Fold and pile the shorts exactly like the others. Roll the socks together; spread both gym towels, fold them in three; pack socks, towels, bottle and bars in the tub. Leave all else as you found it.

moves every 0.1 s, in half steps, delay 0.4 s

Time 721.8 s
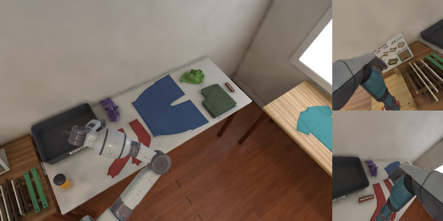C557 R420795390500600500531500595119t521486652i530630654m506630655e516784346 L258795261500600500560500420119t522514652i530370654m506370654e256802144

B499494499
R502500501 B499493499
B498491499
B498490499
B498489499
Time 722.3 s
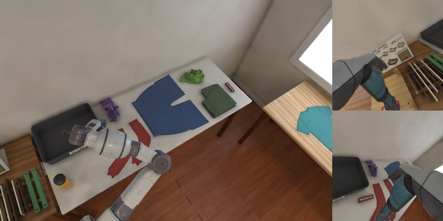C557 R420795390500600500531500595119t521486652i530630654m506630655e517784347 L258795261500600500560500420119t522514652i530370654m506370654e257802145

B498487498
B497486498
B497484498
B497483498
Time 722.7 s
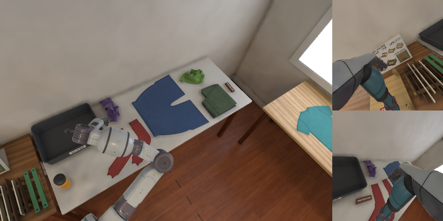C557 R423795392500600500532500595119t521486652i530630654m506630655e520784348 L261795263500600500560500420119t522514652i530370654m506370654e260802147

B496482498
B496481498
B496480498
B496478497
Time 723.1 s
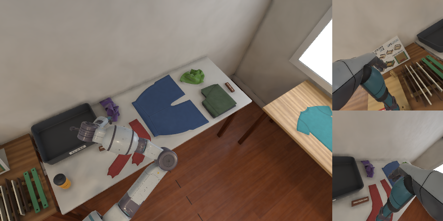C557 R430795396500600500532500595119t521486652i530630654m506630655e526784351 L267795268500600500560500420119t522514652i530370654m506370654e264802152

B496477497
B495476497
B495475497
B495473497
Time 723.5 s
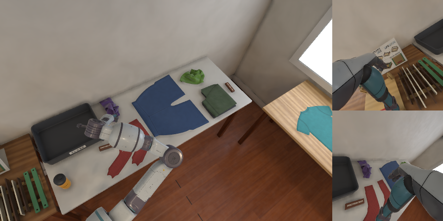C557 R438795401500600500533500595119t521486652i530630654m506630655e534784356 L274795274500600500559500419119t522514652i530370654m506370654e270802158

B495472497
B494471496
B494470496
B494469496
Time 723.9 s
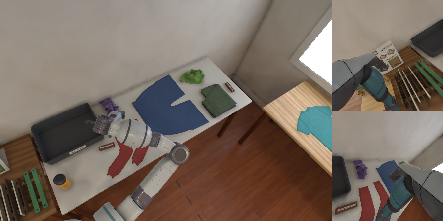C557 R447795406500600500533500594119t521486652i530630654m506630655e544784361 L282795281500600500558500419119t522514652i530370654m506370654e279802165

B494469496
B494468496
B494467496
B493466496
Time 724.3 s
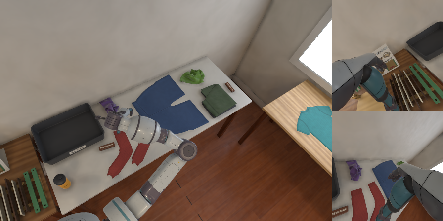C557 R461795414500600500535500594119t521486652i530630654m506630655e555784367 L294795290500600500557500418119t522514652i530370654m506370654e288802174

B493465496
B493464496
B493463495
B493462495
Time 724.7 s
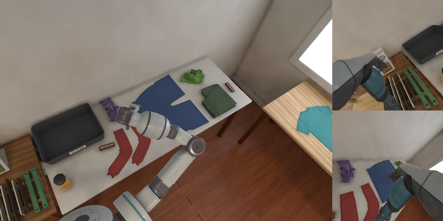C557 R474795422500600500536500593119t521486652i530630654m506630655e569784373 L306795300500600500556500417119t522514652i530370654m506370654e299802184

B492462495
B492462496
B492461495
B493460495
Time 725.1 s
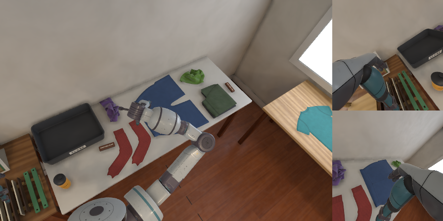C557 R490795430500600500537500593119t521486652i530630654m506630655e583784381 L320795311500600500555500417119t522514652i530370654m506370654e312802194

B492460495
B492460495
B492459495
B492458495
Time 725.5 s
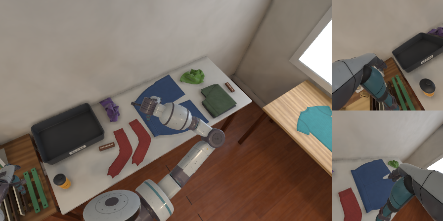C557 R507795439500600500538500592119t521486652i530630654m506630655e600784388 L336795322500600500554500416119t522514652i530370654m506370654e325802206

B492458495
B492458495
B492458495
L500500500 B492458495
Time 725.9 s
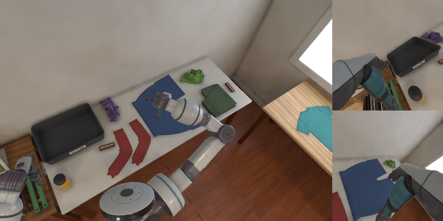C557 R525795448500600500540500592119t521486652i530630654m506630655e617784396 L352795334500600500553500415119t522514652i530370654m506370654e340802218

B492458495
B492458495
B491458495
B491458494
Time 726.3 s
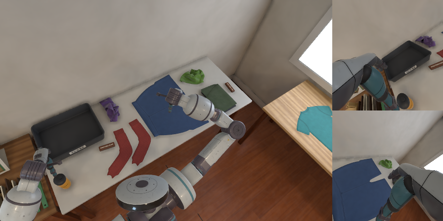C557 R543795458500600500541500591119t521486652i530630654m506630655e634784404 L369795345500600500552500414119t522514652i530370654m506370654e355802230

B492458494
B492458495
B492458495
B492458495
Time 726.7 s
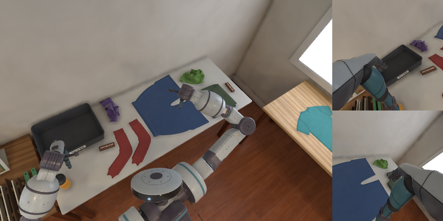C557 R562795466500600500542500591119t521486652i530630654m506630655e652784411 L386795357500600500550500414119t522514652i530370654m506370654e370802241

B492459495
B492459495
B492460495
B492460495
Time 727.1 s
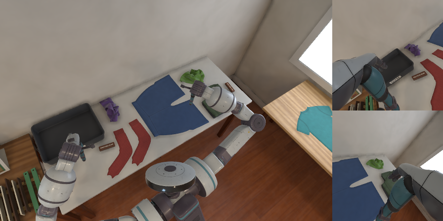C557 R581795475500600500544500590119t521486652i530630654m506630655e671784418 L403795368500600500549500413119t522514652i530370654m506370654e386802253

B492461495
B492461495
B493461496
B493462496
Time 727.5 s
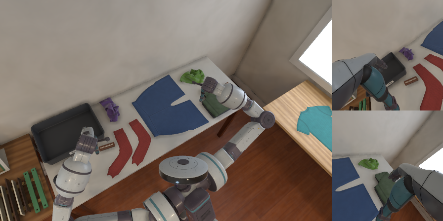C557 R600795483500600500545500589119t521486652i530630654m506630655e688784425 L420795379500600500548500412119t522514652i530370654m506370654e401802264

B493463495
B493463495
B493464496
B493465496
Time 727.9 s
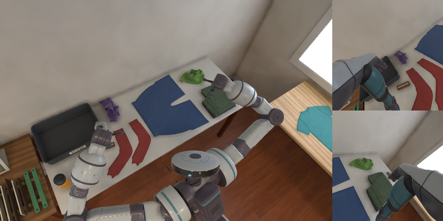C557 R617795490500600500546500589119t521486652i530630654m506630655e705784431 L437795389500600500546500411119t522514652i530370654m506370654e416802274

B493466496
B493467496
B494467496
B494468496
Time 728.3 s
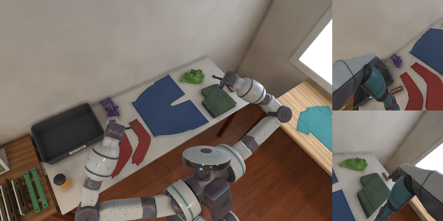C557 R634795497500600500547500588119t521486652i530630654m506630655e721784437 L452795398500600500545500411119t522514652i530370654m506370654e430802284

B494469496
B494471496
B495472496
B495473497
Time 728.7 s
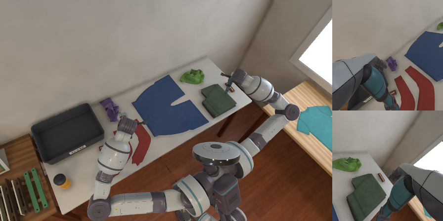C557 R650795503500600500549500587119t521486652i530630654m506630655e736784441 L466795406500600500544500410119t522514652i530370654m506370654e442802292

B495473497
B495474497
B495476497
B495477497
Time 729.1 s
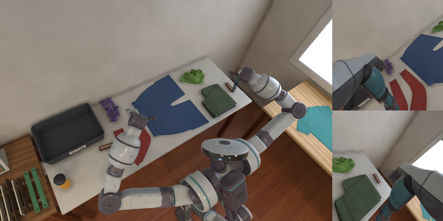C557 R664795508500600500550500587119t521486652i530630654m506630655e749784445 L479795413500600500543500410119t522514652i530370654m506370654e454802300

B496478497
B496480498
B496481498
B496482498
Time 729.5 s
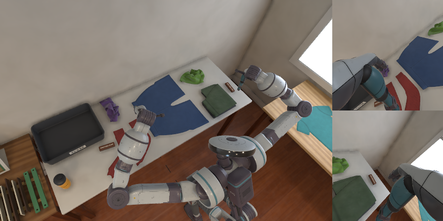C557 R676795512500600500550500586119t521486652i530630654m506630655e761784449 L490795420500600500542500409119t522514652i530370654m506370654e464802306

B497483498
B497485498
B498486498
B498487498
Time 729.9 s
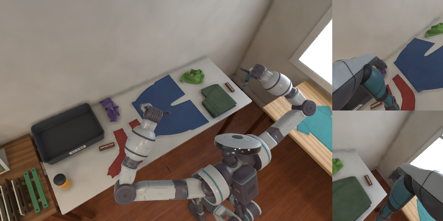C557 R685795516500600500551500586119t521486652i530630654m506630655e770784452 L499795424500600500542500409119t522514652i530370654m506370654e472802311

B498488499
B498490499
B498492499
B498493499
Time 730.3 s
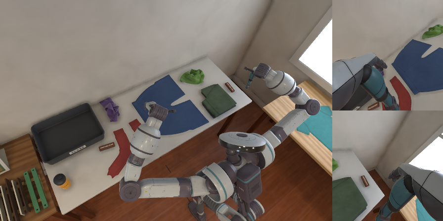C557 R693795518500600500551500586119t521486652i530630654m506630655e777784454 L506795428500600500541500409119t522514652i530370654m506370654e478802315

B499494499
B499496499
B500497499
hold
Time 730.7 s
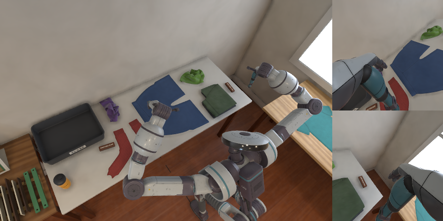C557 R697795520500600500552500586119t521486652i530630654m506630655e781784455 L510795430500600500541500409119t522514652i530370654m506370654e482802317

hold
hold
hold
hold
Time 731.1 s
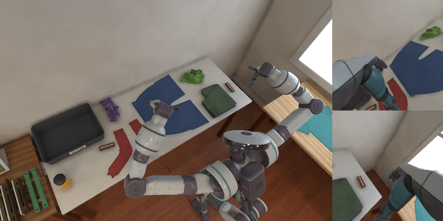C557 R700795521500600500552500585119t521486652i530630654m506630655e783784455 L513795431500600500540500409119t522514652i530370654m506370654e484802318

hold
B495502500
B483506500
B468511500
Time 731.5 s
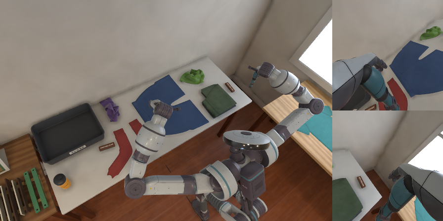C557 R700795521500600500552500585119t521486652i530630654m506630655e783784456 L512795431500600500540500409119t522514652i530370654m506370654e484802318

B456515501
B451517501
B455516501
B467512500
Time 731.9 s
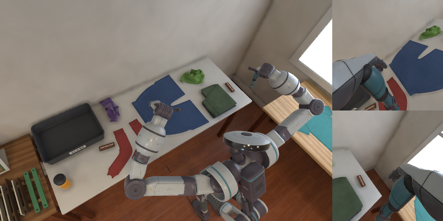C557 R700796518500600499552500585119t521486652i530630654m506630655e784784453 L513796429501600499540499409119t522514652i530370654m506370654e485802316

B484506500
hold
hold
hold
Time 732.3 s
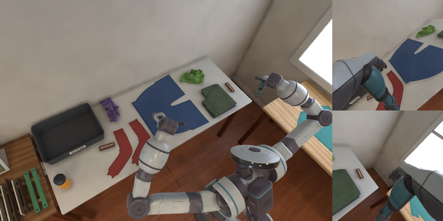C557 R706794495500600501552499586119t521486652i530630654m506630655e789783433 L519794405500600501541501409119t522514652i530370654m506370654e490802295

hold
hold
hold
hold
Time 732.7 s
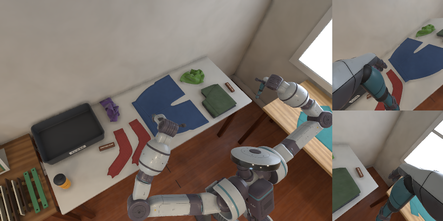C557 R706796495500600500552500586119t521486652i530630654m506630655e790784429 L519796405500600500541500409119t522514652i530370654m506370654e491802291

hold
hold
hold
R474520494500490500500t500502501i500498501m500498500e501486493 L499520510500498500500t500498501i500502501m500502500
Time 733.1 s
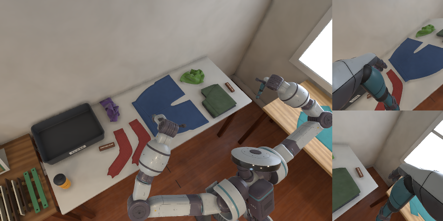C557 R706795494500600500552500586119t521486652i530630654m506630655e790784429 L519795404500600500541500409119t522514652i530370654m506370654e491802291

R448540487500480500500t500505501i500494501m500494500e497466485 L499540523t500495501i500506501m500506500
R436550485500476500500t500508501i500492501m500491500e496456480 L498552527500496500500t500492501i500508501m500509500
R436548485500476500500t500510501i500491500m500490500e493452481 L498550527t500490501i500509500m500510500
R438550484499476502500t500511500i500491500m500489500e490466494 L499548526500496500500t500489500i500509500m500511500
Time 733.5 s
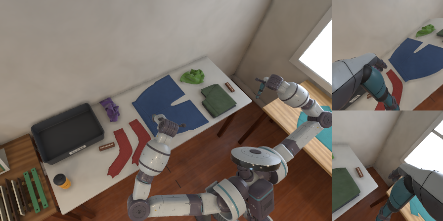C557 R706795494500600500551500586119t521486652i530630654m506630654e790784429 L519795405500600500541500409119t522514652i530370654m506370654e491802291

R438550484500476503500t500511500i500490500m500489500 L499548526t500489500i500510500m500511500
R438552486500476503500t500510500i500490500m500489500 L499548528502496501500t499490500i500510500m500511500
R436550485500476503500t500510500i500489500m500489500 L499550528t499490500i500511500m500511500
R435548484500476503500t500511500i500489500m500489500 L501550527500496500500t500489500i500511500m500511500
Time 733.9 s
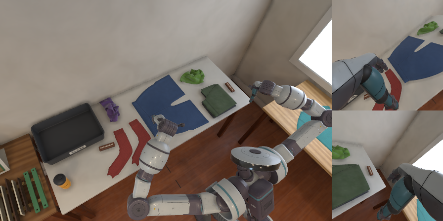C557 R692806491501600500536500593102t522497653i530618655m506620654e789774426 L519806410501600500543499410102t522503653i530382655m506381654e490805293

R436548485500476503500t500510500i500489500m500489500e479504527 L499548526t500490500i500511500m500511500
R436550485499476502500t500510500i500489500m500490500e480504530 L499548526502496501500t500491500i500511500m500511500
R438552486499476502500t500509500i500490500m500490500 L499548526t500491500i500510500m500510500
R436550485500476503500t500509500i500495500m500495500 L499550526500496500500t500491500i500505500m500505500
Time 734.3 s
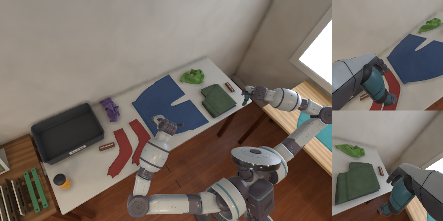C557 R679816488501600500519500598075t522510653i530605655m506605654e785770428 L518816416500600500545500411074t521490653i530395655m506395654e490809295

R436548482500476503500t500502500i500495500m500495500 L499548526t500498500i500501500m500501500e500512516
R436550482500476503500t500503500 L499548526502496501500t501496499i500506499m500503499e500512513
R436550485499474502500t500501500m500499500 L499548526502496501500t500500499i500502500m500501500e500516513
R436550485499474502500t500508499i500495499m500498499 L499550526t500497500i500502500m500502500e500520513
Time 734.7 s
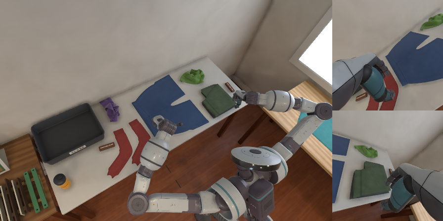C557 R666827485501600500502500600049t522522653i530591655m506592655e779768433 L518827422500600500548500412049t521478653i530409655m506408654e490813298

R436550485500476503500t500502500i500500499m500499500 L498550527501498498500t500493500i500503500m500502500e501518517
R438552484500476503500i500501500 L498550527500496500500t500501500i501500500m500501500e500516516
R438550484500476503500 L501546527502496501500t500501500i501500500e500518516
R438550484500476503500 L501550527502496501500t500502500i500498500
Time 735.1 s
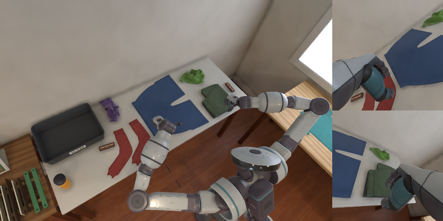C557 R653837481501600500484500599042t522526653i530588655m506589654e771763439 L518837427500600500550500414043t522474653i530412655m506410654e489816302

R436550485499476502500 L499550526
R435548484499476502500 L499548526500496500500
R435550484499476504500 L499548526500496500500
R438550484499476504500 L498548527502496501500
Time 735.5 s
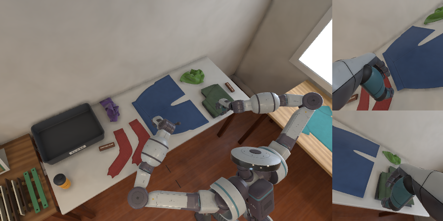C557 R639847478501600500468500595040t521528653i530588655m506588654e760759445 L518848433500600500552500415040t521473653i530413655m506412654e490819306

R444546486499476502500 L499546526e503516515
R464530490 L500528516
R485512495500494503500
L501500498
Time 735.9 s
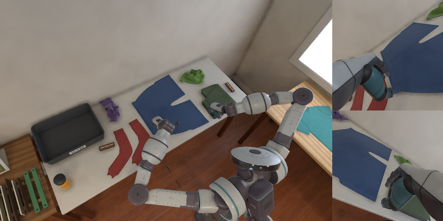C557 R626858474501600500452500588040t521528653i530588655m506588654e746757452 L517858439500600499555499416041t521473653i530412655m506412654e490824310

hold
L500500500500498500500
hold
R499502502
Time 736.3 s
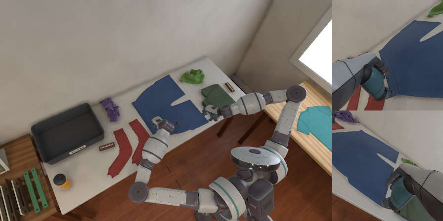C557 R619863473501600500444500583040t521528653i530588655m506588654e738758457 L517863442500600500555500417041t521473653i530412655m506412654e490826313

R500502503
hold
R500500503
hold
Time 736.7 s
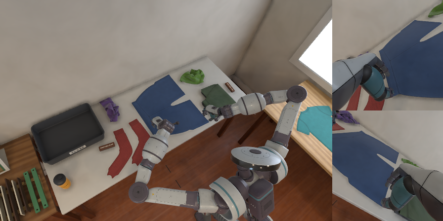C557 R619863473500600500444500583040t521528653i530588655m506588654e739758457 L517863442500600500556500417041t521473653i530412655m506412654e490826313

hold
R500516500 L500516497
R498532499 L501532496
R498540499 L501542496
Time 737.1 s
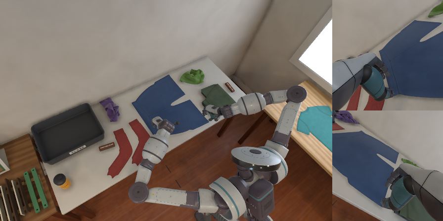C557 R619863473500600500444500583040t521528653i530588655m506588654e739758457 L517863441500600500556500417041t521473653i530412655m506412654e490826313

R499540502 L500540497
R500538500 L500540494501502498500
R500536500 L501536496
R500528500 L500528497e499504492
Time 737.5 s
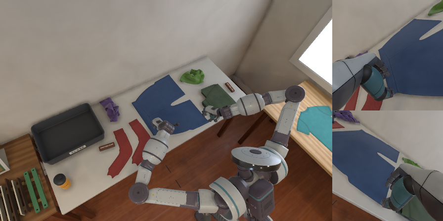C557 R619867473500600500444500583040t521528653i530588655m506588654e738760458 L517867441500600500556500417041t521473653i530412655m506412654e490828312

R500518500 L500518500
R500512500500502500500 L500512500
R501512498 L501512498
R500512500 L500512500
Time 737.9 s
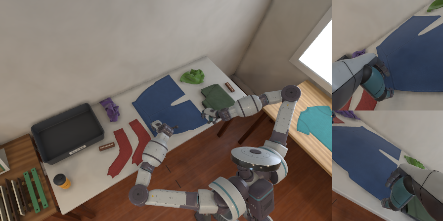C557 R619875473500600500444500583040t521528653i530588655m506588654e735764462 L517875440500600500555500417041t521473653i530412655m506412654e491832310

R500512500 L500510500
L502506501
hold
R500500500 L500500500
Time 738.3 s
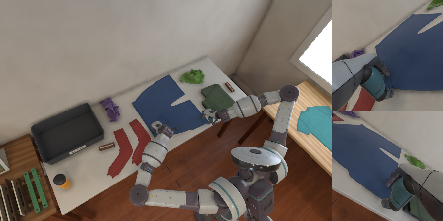C557 R619878473500600500445500583040t521528653i530588655m506588654e734766463 L517878440500600500555500417041t521473653i530412655m506412654e491832310

hold
hold
hold
L502502501
R501500498 L502502504
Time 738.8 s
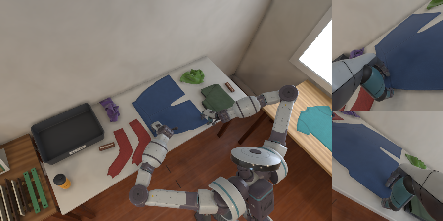C557 R619879474500600500445500583040t521528653i530588655m506588654e733767464 L517879440500600500555500417041t521473653i530412655m506412654e491833310

hold
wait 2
R500502500 L498502499
R500504500 L500504497500498500500
R500504500500498500500 L501504498
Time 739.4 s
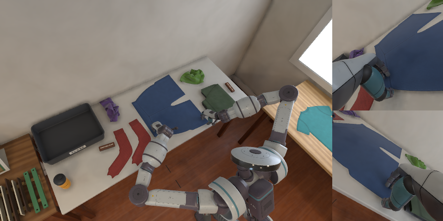C557 R619879473500600500445500583040t521528653i530588655m506588654e733767464 L518880441500600500555500417041t521473653i530412655m506412654e491833310

R500504500 L500504500499500502500
R500504503 L500504500
R500506503 L500504500
Rm500501500
Ri500501500 L500504500
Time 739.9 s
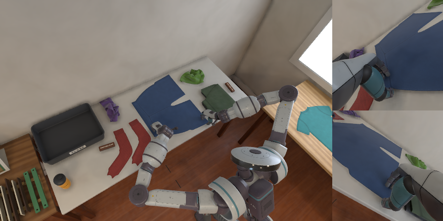C557 R619880473500600500444500583040t521528653i530588655m506588654e733767464 L518880440500600500556500417041t521473653i530412655m506411654e491833310

hold
hold
R500504500t500504500i500497500m500497500 L498506499t500497500i500503500m500503500
R500506500t500506500i500496500m500496500 L498510499498498499500t500496500i500505500m500504500
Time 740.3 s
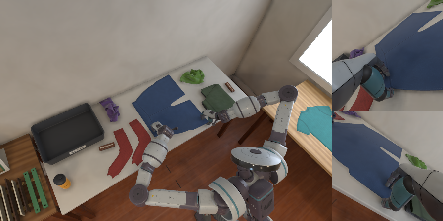C557 R619881474500600500444500583040t521528653i530588654m506588654e733767464 L518880440500600500556500417041t521473653i530412655m506411654e491833310

Ri500496500m500496500 Lt500496500m500504500
R499506502t500505500i500496500m500496500 L499510502t500496500i500505500m500505500
R497506503t500504500i500496500m500496500 L497510503i500505500
R497506503t500504500i500496500m500496500 L497510503t500497500i500505500m500505500
R497506503t500504500i500495500m500496500 L497510503t500497500i500505500m500505500
R499506504t500505500m500495500 L497510503t500496500i500506500m500505500
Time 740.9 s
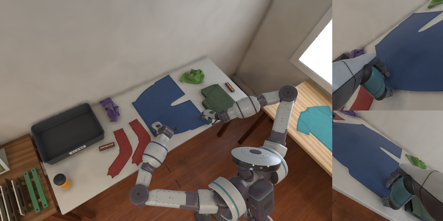C557 R619881474500600500444499583032t522533653i530585654m506585654e733768464 L517881441500600501556501417035t522469653i530414655m506414654e491834310

R498506506t500505500i500495500 L496510502i500506500m500505500
R498506506t499505500i500495500m500495500 L496510502t499496500i500506500m500505500
R496506505t499505500i500495500m500495500 L496510505t499496500i500507500m500505500
R497508503t500506499i500495500m500495500 L496510505t499496500i500507500m500506500
